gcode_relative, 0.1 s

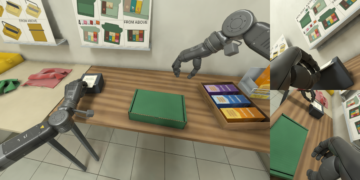R 598 -106 185, 7 -1 -100, 22 98 0, 31, tips 15 24 124, 21 70 125, 4 70 125, -12 70 121, -28 73 109. L 566 378 78, 83 16 -54, -53 -11 -84, 0, tips 16 -43 122, 21 -57 125, 4 -58 124, -13 -56 122, -27 -56 109. Base. Head 11 34. Camera 160 18 476, 72 15 -68, 18 -98 -3

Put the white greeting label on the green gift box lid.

T1 G91 G1 X0.0 Y0.0 Z0.0 A0.0 B0.0 C0.0 S31.3
T2 G91 G1 X-6.6 Y-1.1 Z9.4 A0.0 B0.0 C0.0 S0.0
T2 M100 (thumb) 0.0 -0.9 -0.1
T2 M100 (index) 0.1 1.5 -0.7
T2 M100 (little) -0.1 0.9 0.0
